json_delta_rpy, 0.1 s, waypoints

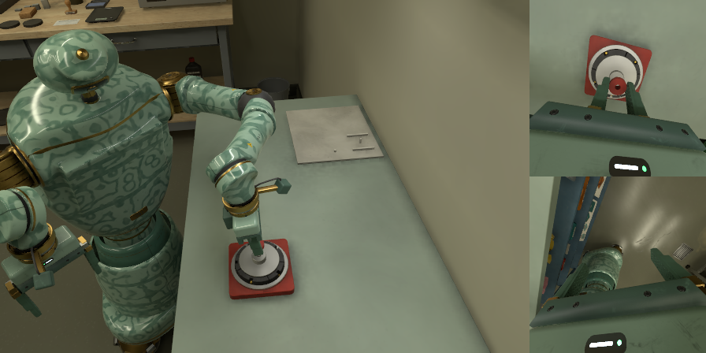R 434 -269 130, 0 0 -100, 0 -100 0, 110. L 618 62 105, 11 12 -99, 74 -67 1, 29. Base. Camera 992 -273 748, -53 52 -67, 73 68 -4

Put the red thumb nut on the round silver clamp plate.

{"right": {"position": {"x": 0.8, "y": 0.1, "z": 0.4}, "rotation": {"roll": 0.1, "pitch": 0.0, "yaw": -0.1}}, "left": {"position": {"x": -0.6, "y": 1.3, "z": 0.2}, "rotation": {"roll": -0.2, "pitch": 0.0, "yaw": -0.4}, "grip": 0.16}}
